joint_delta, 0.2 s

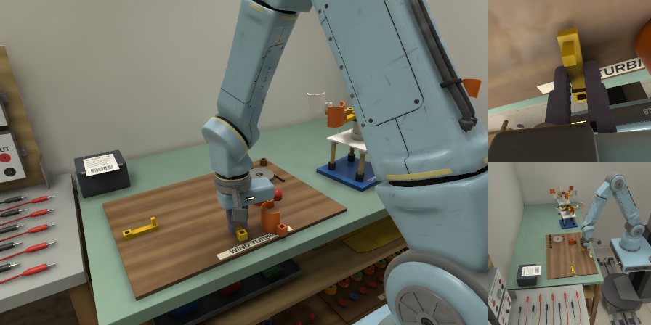R joints -2 26 9 131 -16 27 20, 431 65 40, 0 0 -100, -13 -99 -1, 13. Torso joints 504. Base. Camera -38 291 417, 80 -43 -42, -48 -87 -3

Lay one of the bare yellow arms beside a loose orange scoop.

R490511490503495484510494 B500500500
